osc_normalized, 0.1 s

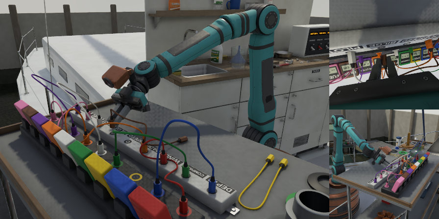R 747 -380 76, 87 -5 -48, 6 100 0, 16. Camera 1389 131 436, -83 -42 -37, -46 89 0

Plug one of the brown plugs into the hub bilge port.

[0.002, -0.004, -0.029, 0.000, 0.000, 0.000, 1.00]
